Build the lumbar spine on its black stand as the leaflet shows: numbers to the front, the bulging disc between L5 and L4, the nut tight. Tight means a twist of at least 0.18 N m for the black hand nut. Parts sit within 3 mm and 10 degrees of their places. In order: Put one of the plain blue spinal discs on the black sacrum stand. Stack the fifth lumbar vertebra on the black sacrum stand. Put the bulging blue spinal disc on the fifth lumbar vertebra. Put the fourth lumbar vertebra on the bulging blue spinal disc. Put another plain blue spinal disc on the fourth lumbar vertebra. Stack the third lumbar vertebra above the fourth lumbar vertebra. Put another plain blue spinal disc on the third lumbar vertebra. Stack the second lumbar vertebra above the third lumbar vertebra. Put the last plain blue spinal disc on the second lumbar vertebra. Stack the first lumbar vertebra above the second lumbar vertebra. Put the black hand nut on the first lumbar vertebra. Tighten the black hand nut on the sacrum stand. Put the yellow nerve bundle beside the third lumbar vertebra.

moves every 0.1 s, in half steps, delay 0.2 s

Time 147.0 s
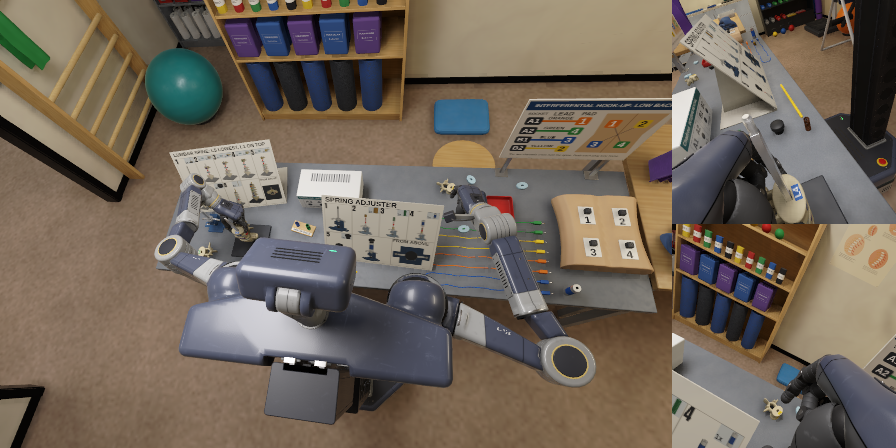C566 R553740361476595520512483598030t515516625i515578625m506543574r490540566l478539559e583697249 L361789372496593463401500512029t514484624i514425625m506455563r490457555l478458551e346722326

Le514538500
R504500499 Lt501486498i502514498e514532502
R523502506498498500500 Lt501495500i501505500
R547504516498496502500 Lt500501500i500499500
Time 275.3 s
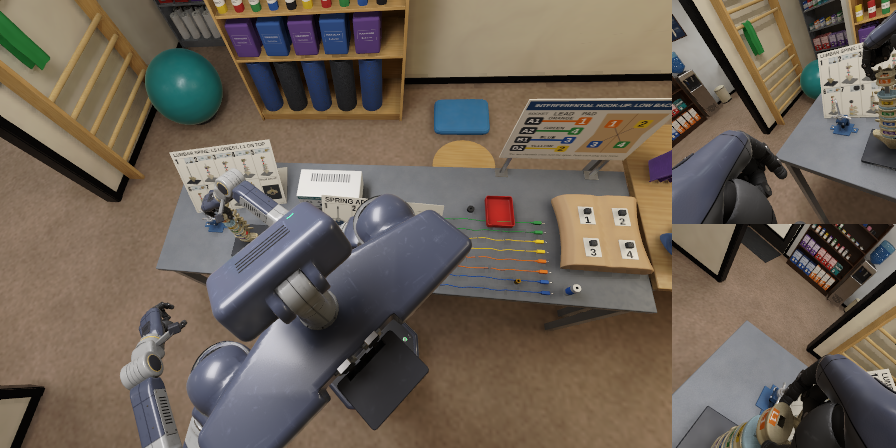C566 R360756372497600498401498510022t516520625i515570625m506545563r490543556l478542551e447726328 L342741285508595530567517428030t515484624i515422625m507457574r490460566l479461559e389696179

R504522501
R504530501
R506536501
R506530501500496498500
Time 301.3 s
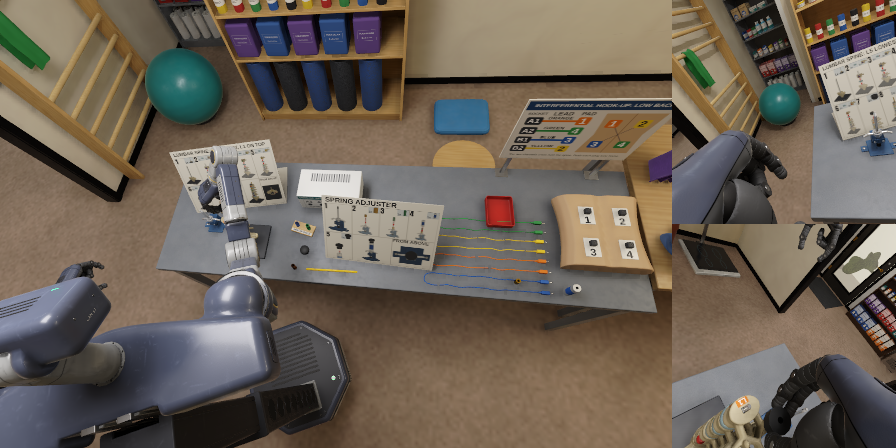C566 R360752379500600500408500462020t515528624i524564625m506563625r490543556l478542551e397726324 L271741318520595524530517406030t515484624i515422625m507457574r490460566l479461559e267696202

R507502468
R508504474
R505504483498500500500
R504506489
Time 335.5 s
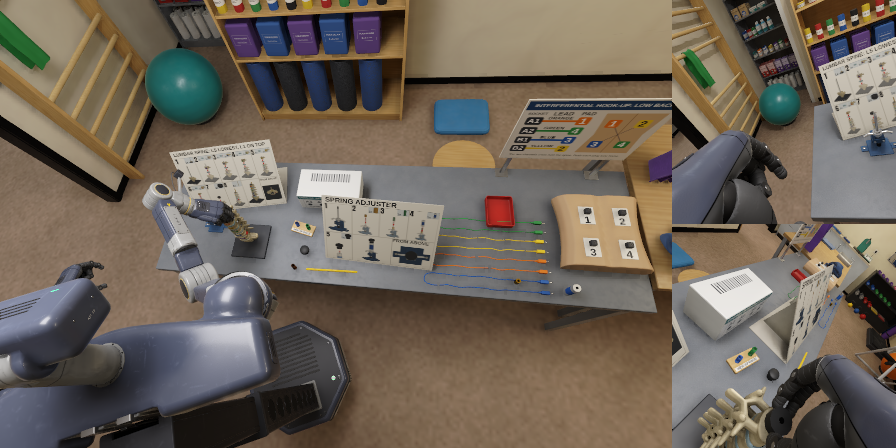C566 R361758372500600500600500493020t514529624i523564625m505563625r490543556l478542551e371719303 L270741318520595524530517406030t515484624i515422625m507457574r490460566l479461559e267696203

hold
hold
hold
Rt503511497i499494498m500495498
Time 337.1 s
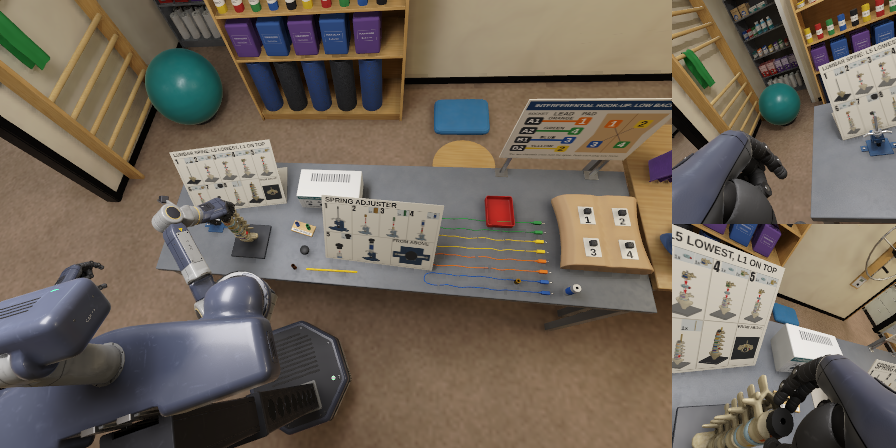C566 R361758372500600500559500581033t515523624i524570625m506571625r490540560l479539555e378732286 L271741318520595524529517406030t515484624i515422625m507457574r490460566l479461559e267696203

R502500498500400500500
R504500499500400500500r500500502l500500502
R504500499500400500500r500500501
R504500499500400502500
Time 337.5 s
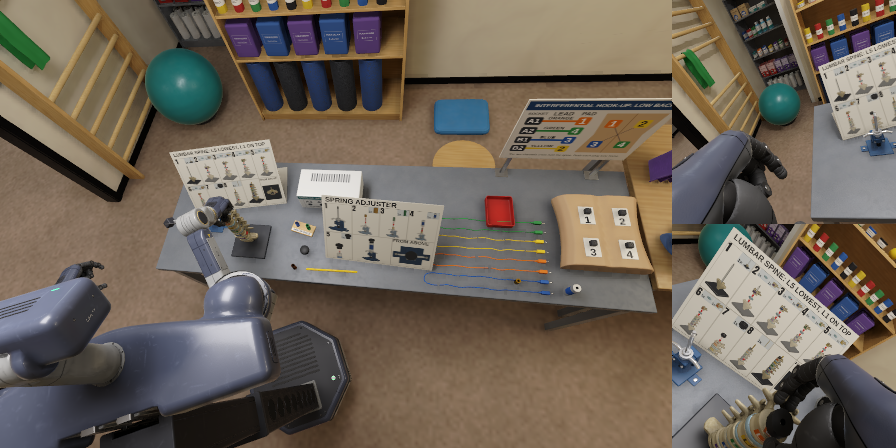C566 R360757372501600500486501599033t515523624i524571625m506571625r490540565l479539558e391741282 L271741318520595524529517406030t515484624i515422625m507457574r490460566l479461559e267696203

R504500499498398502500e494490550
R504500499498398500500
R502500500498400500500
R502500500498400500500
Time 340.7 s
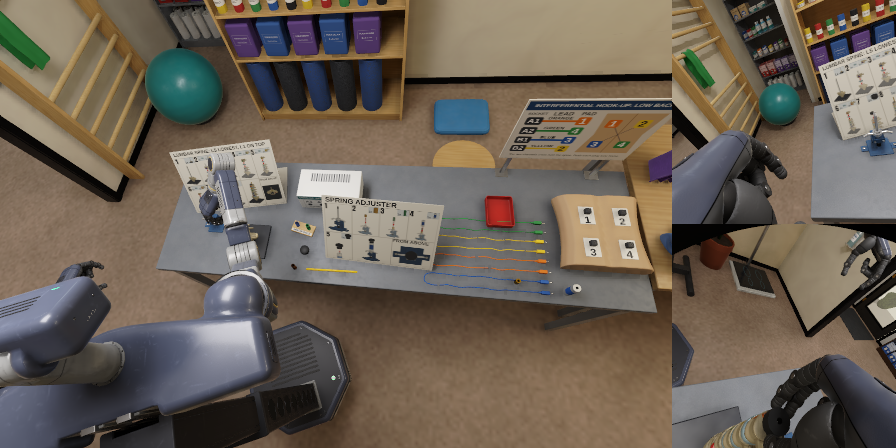C566 R360758372501600500419501442022t515526625i524564626m506563625r490540566l479539559e398728321 L271741318520595524529517406030t515484624i515422625m507457574r490460566l479461559e268696202

R501498496500602500500t504517495i499493498r500500497l501501498
R501498496500606500500i499492498m499493497r500500497l501500498
R501498496500606500500l500500498
R499498496500604502500r500500497l500500498
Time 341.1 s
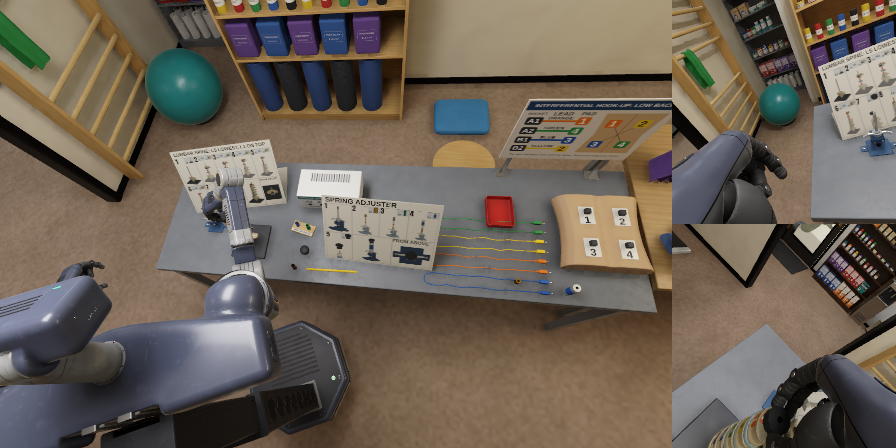C566 R361758372501600500400501502020t514528624i524564625m507562625r490540562l479540556e399738307 L271741318520595524529517406030t515484624i515422625m507457574r490460566l479461559e268696202

R499498496500604502500
R497498496502604500500t505518495i498493498r500501497l500501498e498512450
R497498496502604500500
R498498498500606500500
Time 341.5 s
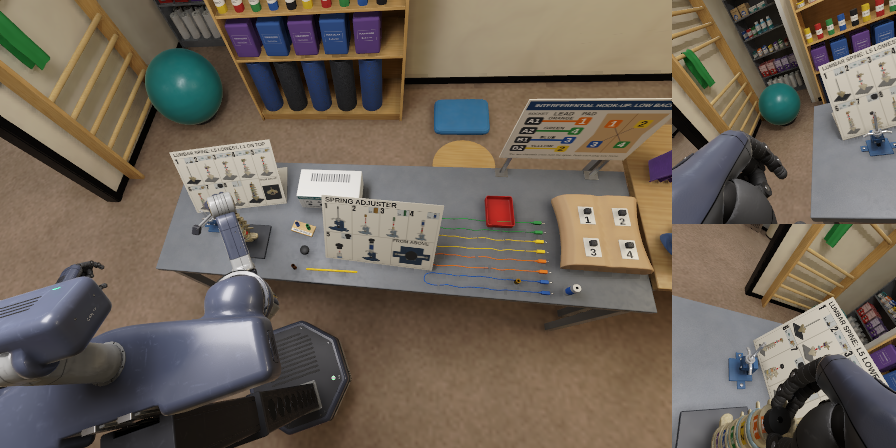C566 R361758372500600499433500574019t513529624i524564625m506562625r490540559l479540554e402744292 L271741318520595524529517406030t515484624i515422625m507457574r490460566l479461559e267696202

R496498499500606500500i499492498r500501499l500501498
R496498499502604500500
R496498501502604500500
R496498501500606498500t506518495m500493498r499501499
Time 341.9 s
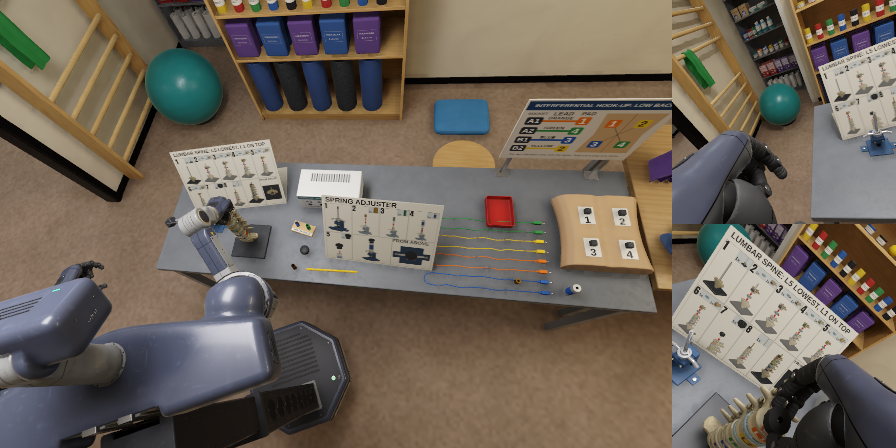C566 R361758372500600499507501600019t514529624i524564625m506562625r490541557l478541552e397743287 L271741318520595524529517406030t515484624i515422625m507457574r490460566l479461559e267696203

R496498501500606498500
R498498502500604500500
R498498502500604500500
R498498502500602500500
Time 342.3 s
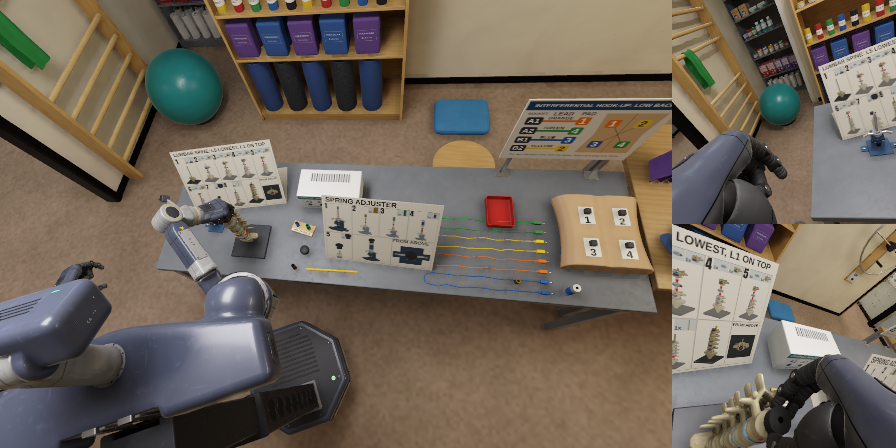C566 R361758371500600500577500564019t513529624i524564625m506562625r490542556l478542551e382734293 L271741318520595524529517406030t515484624i515422625m507457574r490460566l479461559e267696203

R501498504500588500500e459418558
R501498504500568500500t507517495i498491497m500492497r500501500e465424544
R500498502500536500500
R503498504500512500500
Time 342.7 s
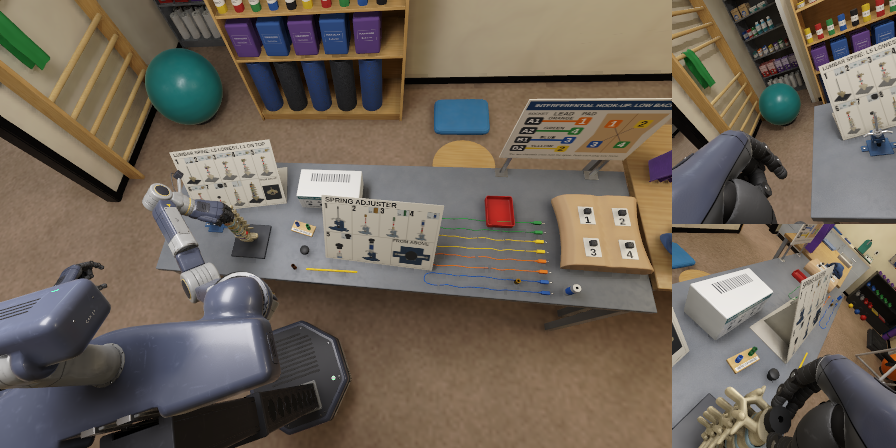C566 R361758371500600500600500495019t513529624i524565625m506562625r490542556l478542551e370717305 L271741318520595524530517406030t515484624i515422625m507457574r490460566l479461559e267696203

R503498504
hold
R503498504500498502500t505512497i499493498m500494498
Rt501504499i500497499m500498499
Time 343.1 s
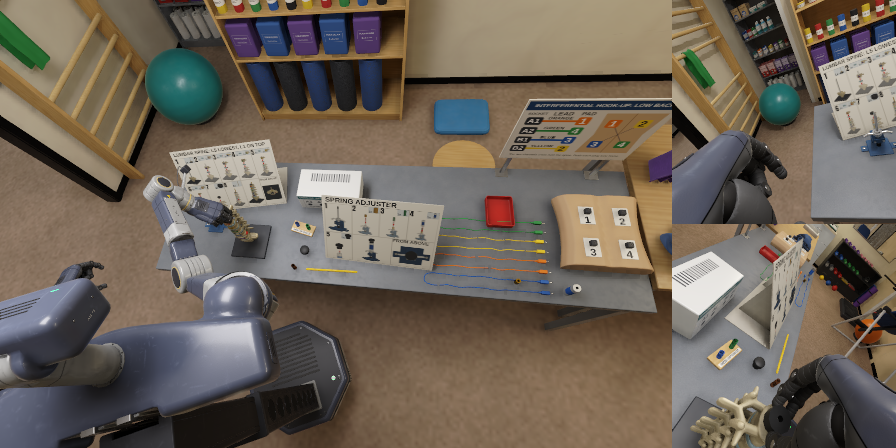C566 R361758371501600500598499478019t515529624i523565625m505562625r490543556l478542551e368712308 L271741318520595524530517406030t515484624i515422625m507457574r490460566l479461559e267696203

R503498504500496500500t500499500i500501500m500501500
R503498504500484500500t500498500i500502500m500502500
R502498502500468500500t501497500i500503500m500503500
R502498502500444500500t501496500i500504500m500503500
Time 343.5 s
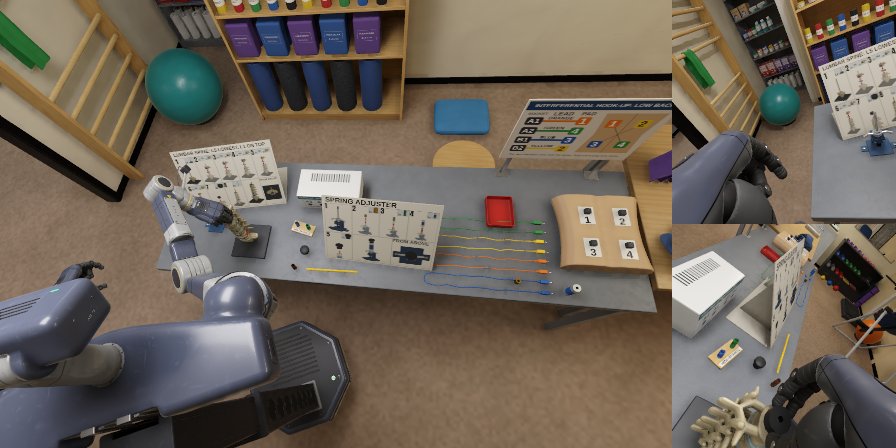C566 R361758371500600500598500480021t514528624i524566625m505563625r490543556l478542551e368712308 L271741318520595524529517406030t515484624i515422625m507457574r490460566l479461559e267696203

R502498498500422500500t501495500i500504500m501507499r500498503l500499504e518556438
R501498496500406500500t500497500i500502500m501507499r500499503l500499503
R503498495500396500500m501504500r500498506l501498505
R504500497500394500500m500500501r500500504l500500503
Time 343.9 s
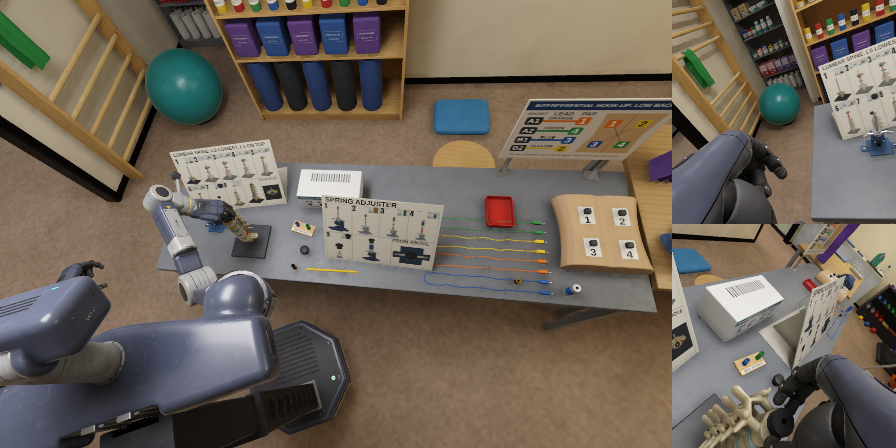C566 R361758372500600500598500520031t515524624i524570625m505568625r490543557l478541551e370721298 L271741318520595524529517406030t515484624i515422625m507457574r490460566l479461559e267696203

R502500500500394500500m500499500r500500504l500501503
R502500502500392500500m500499500r500500502l500500502
R504500499500392500500r500500502e563542479
R504498497500392502500
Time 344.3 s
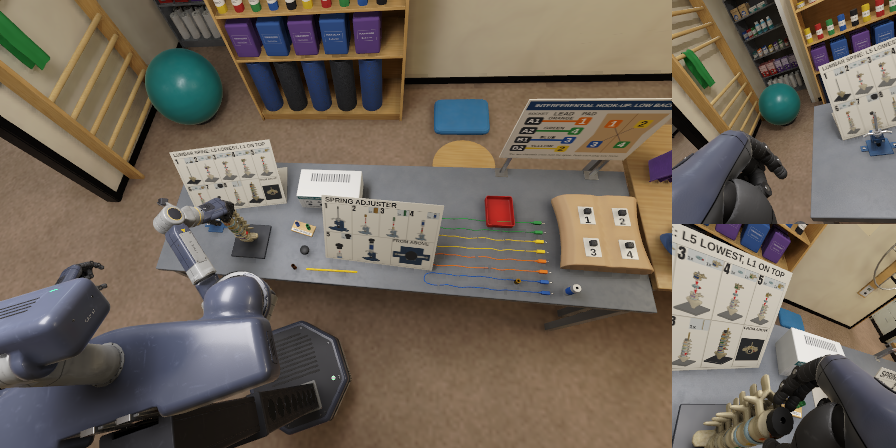C566 R360758372500600500553500585034t515522624i524571625m506572626r490541563l478541556e384736287 L271741318520595524529517406030t515484624i515422625m507457574r490460566l479461559e267696203

R504498497500394502500r500500501l501500501
R504500499500394502500r500499501
R502500500500392500500l500500501
R502500502500392500500r500499501l500499501
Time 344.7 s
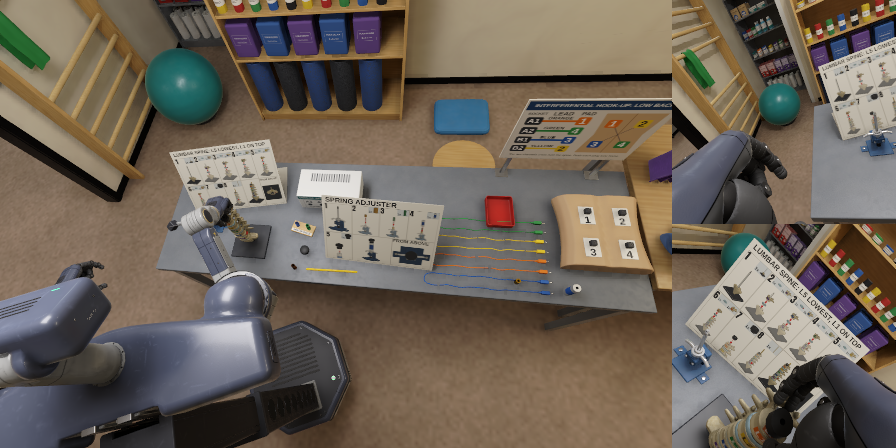C566 R360758372501600500473500596034t515522624i524571625m506572625r490541565l478540558e396744285 L271741318520595524529517406030t515484624i515422625m507457574r490460566l479461559e267696203

R502500502498392502500e481476568
R504500499496392503500
R504498499498392500500
R504498499498392500500
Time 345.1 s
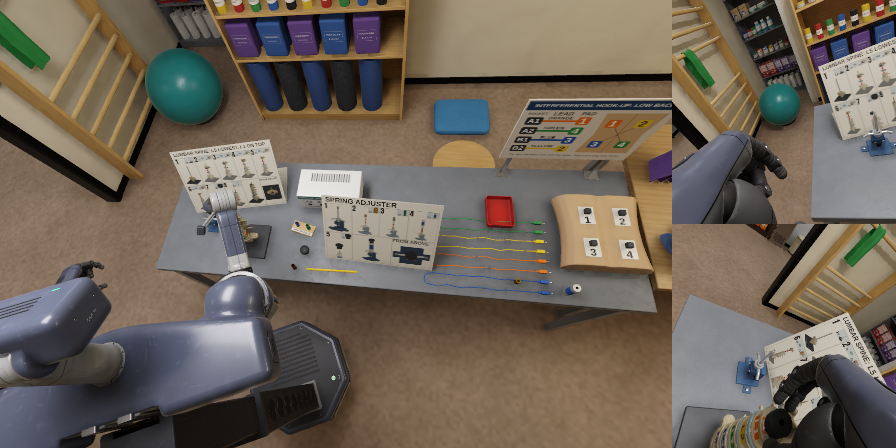C566 R360758372501600501411500546034t515522624i524571625m506572625r490540566l478539559e397741296 L271741318520595524529517406030t515484624i515422625m507457574r490460566l479461559e267696203

R504498499498396500500
R506496499500412500500
R506496499500432500500
R504498497498462500500
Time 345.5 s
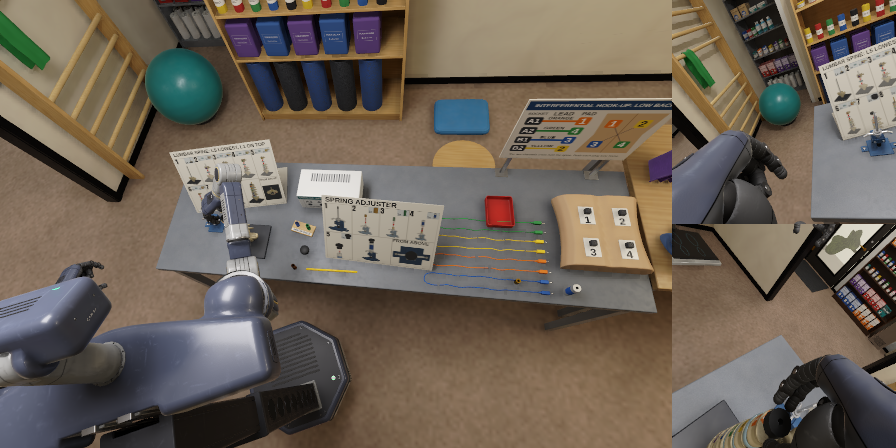C566 R360758372501600500406501466034t515522624i524571625m506572625r490540566l478539559e395732315 L271741318520595524530517406030t515484624i515422625m507457574r490460566l479461559e267696202

hold
hold
hold
Rt500505500i500495500m500495500
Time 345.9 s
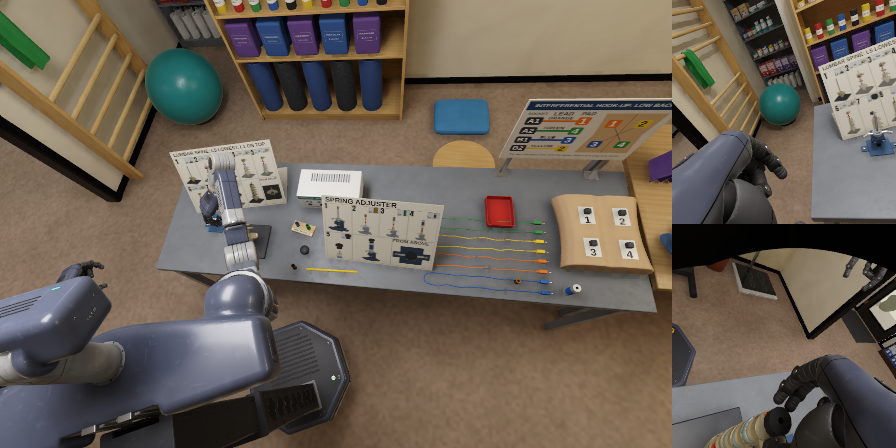C566 R361758372501600500422500438034t515522624i524571625m506572625r490540566l478539559e396727322 L271741318520595524529517406030t515484624i515422625m507457574r490460566l479461559e268696202

hold
Rt500505500i500495500m500495500
Rt500505500i500495500m500495500
Rt500499500i500495500m500495500
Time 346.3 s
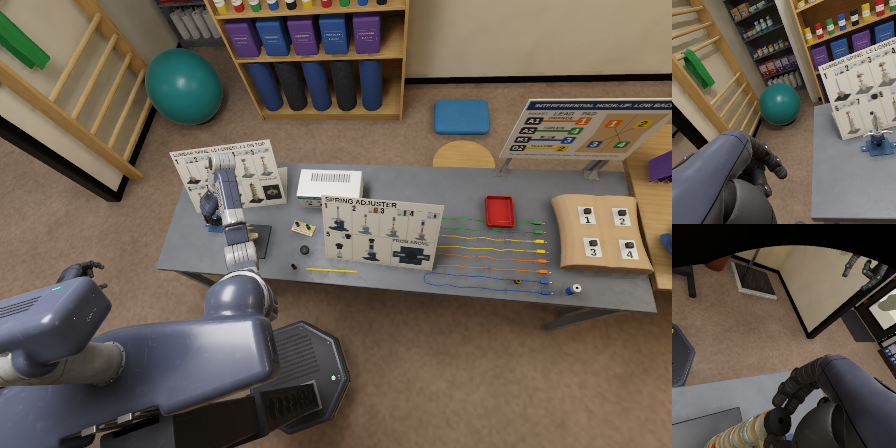C566 R361758372501600500422500438026t515526625i524567625m506567625r490540566l478539559e396727321 L271741318520595524529517406030t515484624i515422625m507457574r490460566l479461559e267696202

R502498500500502502500t500499500i500499500m500495500
Rt500506499i500497499m500498499
R504500499t501516496i499494498m500496498r500500498l501500498
Rt502523493i498490497m500493496r500500497
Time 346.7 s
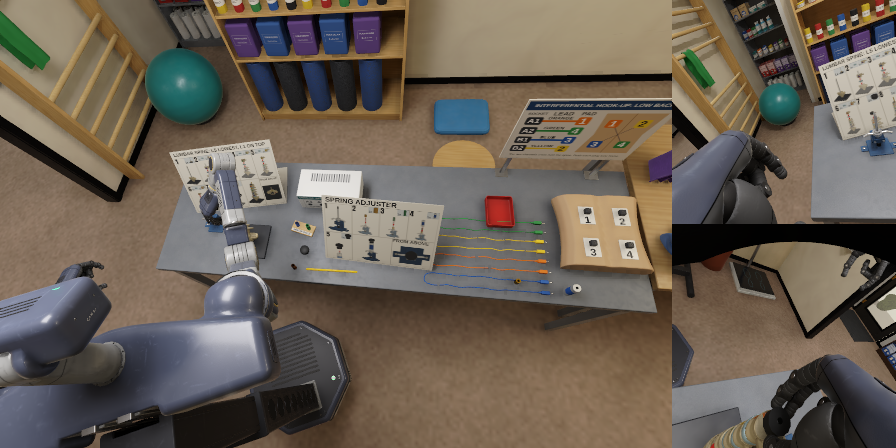C566 R360758372500600500421500439023t515525625i524564626m506563626r490540566l478539559e396727321 L271741318520595524529517406030t515484624i515422625m507457574r490460566l479461559e267696202

R502498498500504500500i498490497m500492496r500500497l501500497
R502498498500522500500i498489496m499491496r500500497
R502498498500544500500t502521493i498488496r500500497l501500497
R502498498502572500500r500500497
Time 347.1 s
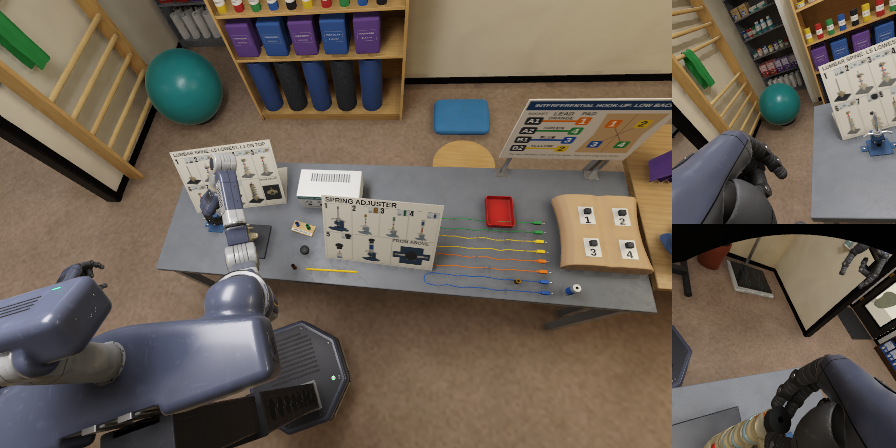C566 R361758372500600500419500442020t515529624i524564626m506562625r490540563l479539557e396728321 L271741318520595524529517406030t515484624i515422625m507457574r490460566l479461559e267696202

R502498498502596500500t503523492r500500497l500500498e496544426
R500498498500606500500t503524492i498488496m500491496r500501497l500500498
R500498498500606502500l500501498
R500498498500606502500r500501498
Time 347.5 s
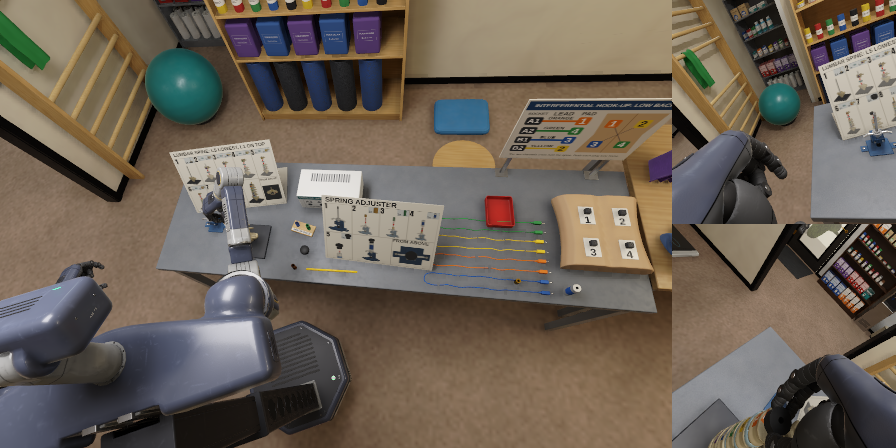C566 R361758372501600500400501498019t514529624i524563625m505562625r490540559l479539554e396735310 L271741318520595524529517406030t515484624i515422625m507457574r490460566l479461559e267696202

R500498500500608500500
R500498500500608500500t505524492r500501499l500501499e506516438
R500498500502608500500
R500498500502608500500
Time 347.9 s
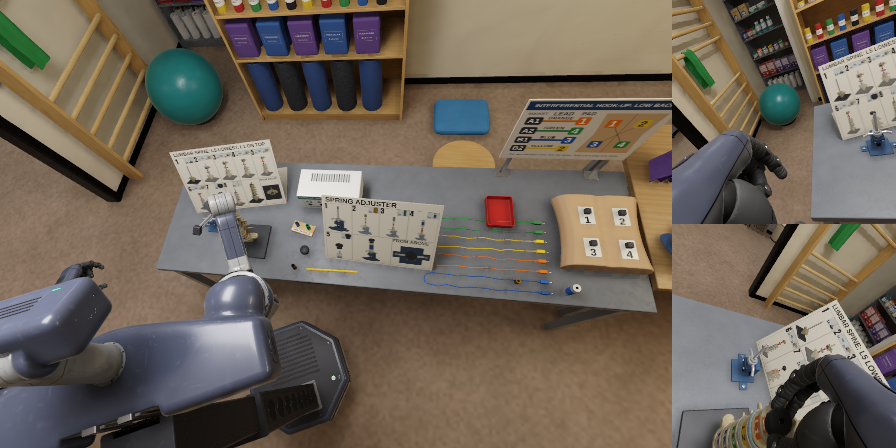C566 R361758372500600499431501572019t513528624i524563625m506562625r490541557l479540552e398743292 L271741318520595524529517406030t515484624i515422625m507457574r490460566l479461559e267696202

R500498500502608500500t507524492r499501499l500501499
R500498500500608500500
R500498500500606498500
R500498500500594498500e429456514
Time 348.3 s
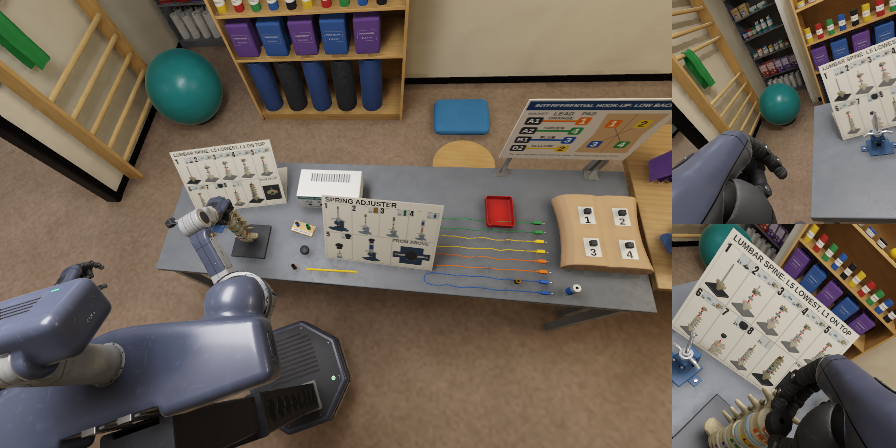C566 R361758372499600500506500600019t512529624i524563625m506563625r490542556l478541551e395743285 L271741318520595524530517406030t515484624i515422625m507457574r490460566l479461559e267696203

R500498500500580498500
R502496500500568498500t510524492m500489496r500501500
R502496500500558498500
R502496500500546500500t512524492
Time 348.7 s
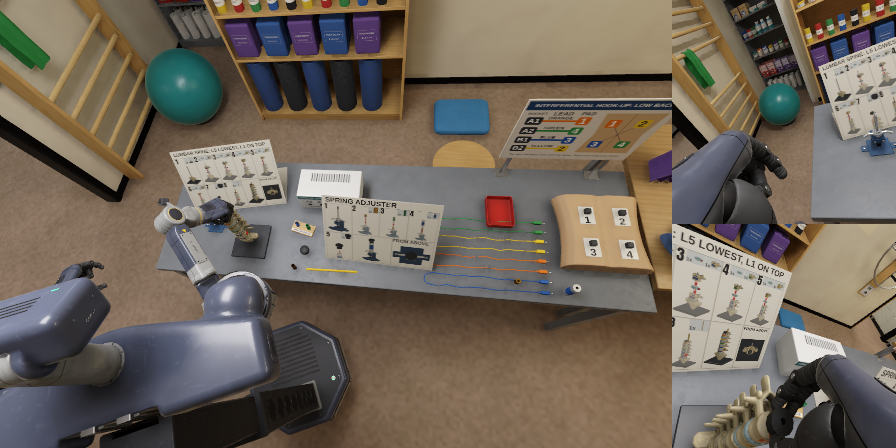C566 R361758372499600500567500575019t510529624i524562625m506564625r490542556l478542551e382735287 L271741318520595524529517406030t515484624i515422625m507457574r490460566l479461559e267696203

R502496498500536500500
R502496498500520498500
hold
R502496500500502500500t512524492m499487495
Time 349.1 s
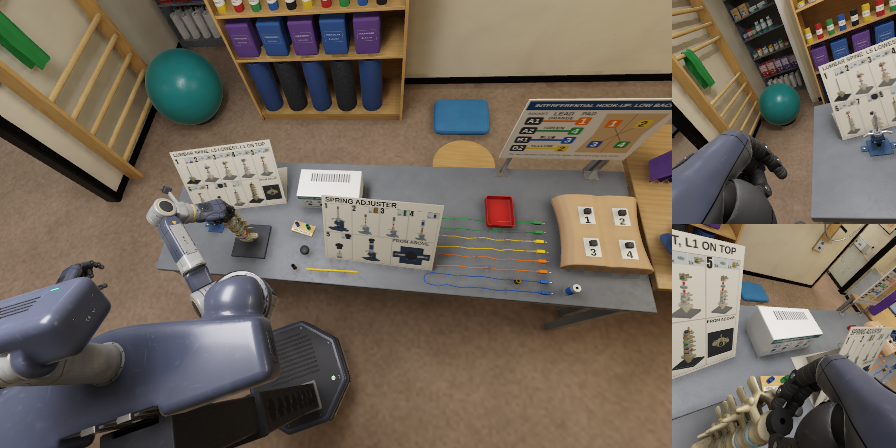C566 R361758372500600501586500550019t511529624i524562625m506564626r490543556l478542551e376729292 L271741318520595524529517406030t515484624i515422625m507457574r490460566l479461559e267696203

hold
Rt512522493i498490497m500489495
R502498500t511519494i498492497m500491496
R502498500500502500500t510516496i498493498m500492497
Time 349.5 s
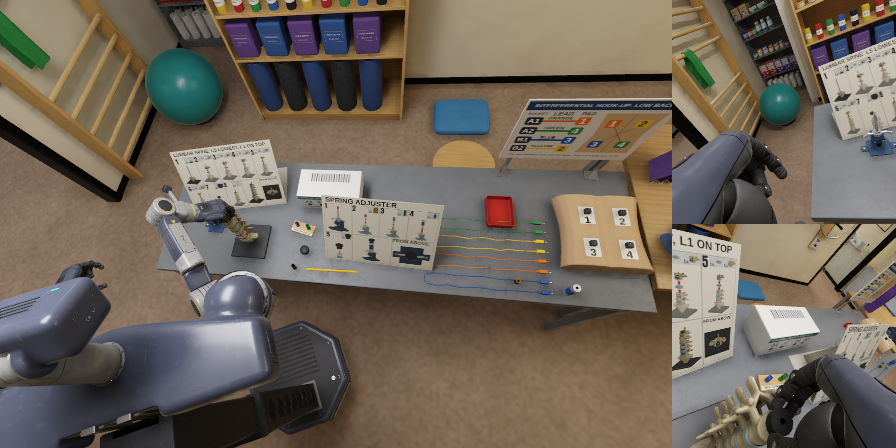C566 R361758372500600501587499549019t513529624i524562625m505564625r490543556l478542551e375728292 L271741318520595524529517406030t515484624i515422625m507457574r490460566l479461559e267696202

Rt509515496m500493497
Rt508513496i499494498
R502498500500504502500t507512497
R502498500500506502500
R502498500500514500500t507511498i498495499
R502498498500524500500m500494498
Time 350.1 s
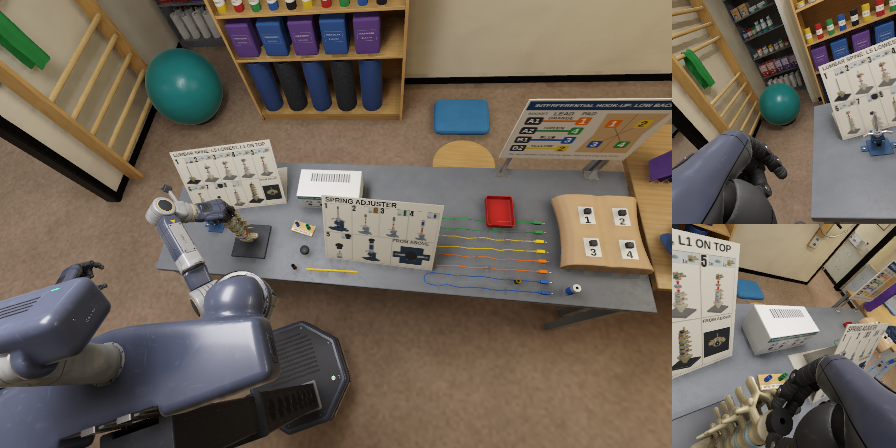C566 R361758372500600501588500548020t514528624i524563625m506564625r490543556l478542551e375728292 L271741318520595524529517406030t515484624i515422625m507457574r490460566l479461559e267696203

R502498498500530500500t501510498i499496499
R503498495500528500500
R503498495498518500500
Rt501509498m499492497
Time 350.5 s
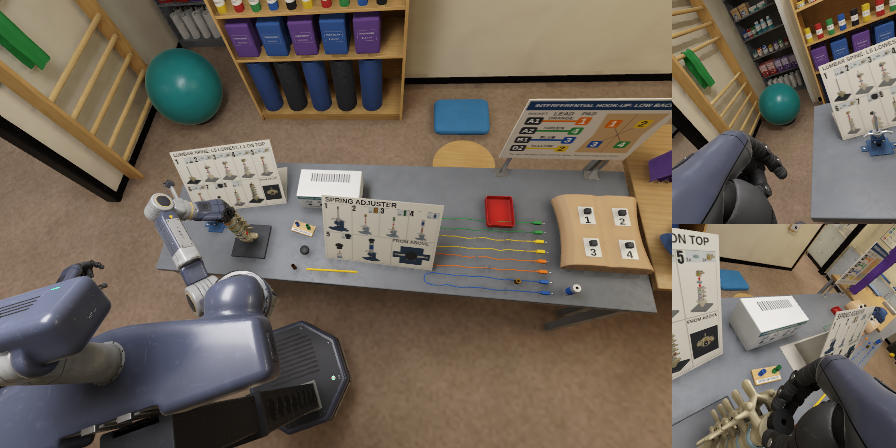C566 R361758373500600501594500534020t518529625i523562625m506565626r490543556l478542551e373724295 L271741318520595524529517406030t515484624i515422625m507457574r490460566l479461559e267696203

hold
R503498495500500500500i499497499
Rt501507498m500494497
Rt500502500i500499500m500498500
Rt500499500i500501500m500501500
